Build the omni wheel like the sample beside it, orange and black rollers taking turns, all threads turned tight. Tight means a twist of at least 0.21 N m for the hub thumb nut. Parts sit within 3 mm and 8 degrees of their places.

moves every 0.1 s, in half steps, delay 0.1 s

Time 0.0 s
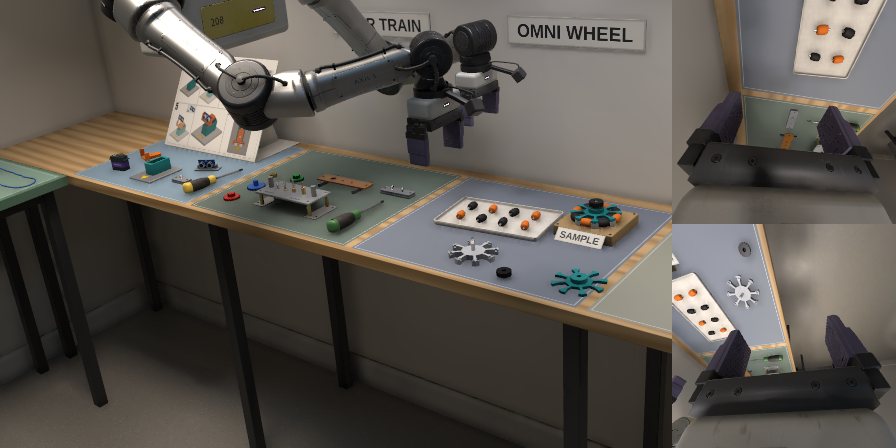C523 R532628615500600500434500425094e451592621 L566645719500600500434500425094e521625782

hold
R500496500 L500496500
R500484500e500484500 L500484500e500484500
R500468500e500466500 L500468500e500466500
R502454500e500454500 L502454500e500456500
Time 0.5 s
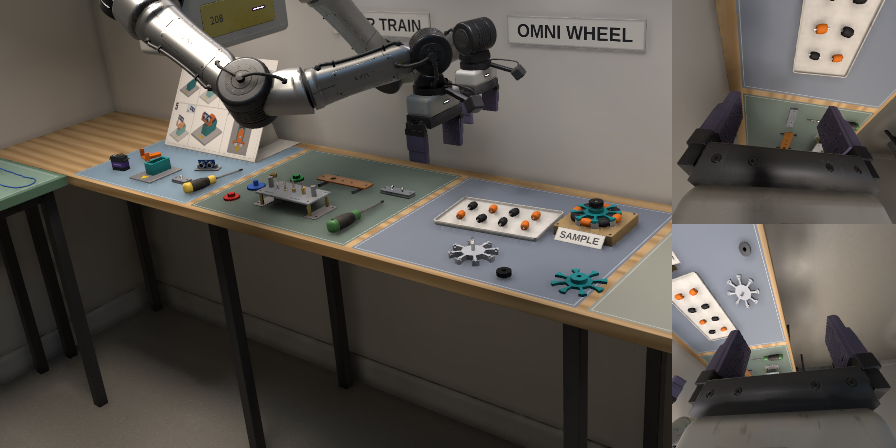C523 R532625615500600500434500425094e451591621 L566642719500600500434500425094e521624782

R500446500e501454498 L500446500e504454499
R500450500e500456498 L500450500e502456500
R500454500e500458500 L500456500e500458500
R500460500e500460500 L500460500e500458500
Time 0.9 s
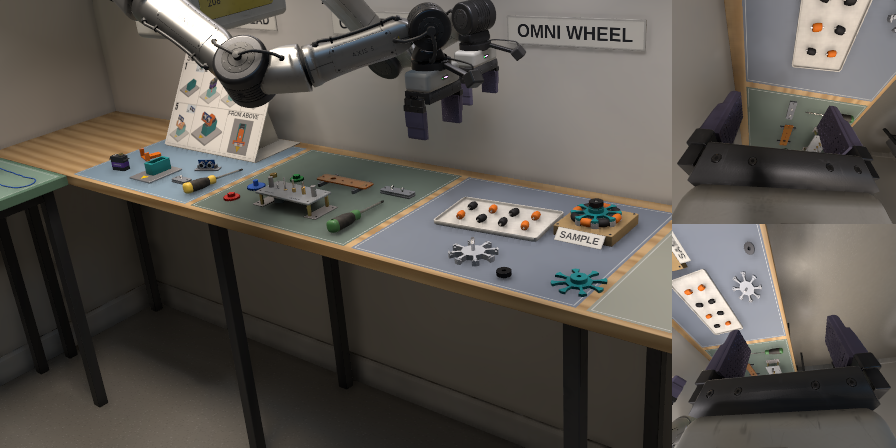C523 R532613615500600500434500425094e451579620 L566630719500600500434500425094e521613781

R500460500e500460500 L500460500e500460500
R500462500e500460500 L500460500e500460500
R500462500e500460500 L500462500e498460500
R500466500e498462500 L500466500e498460500
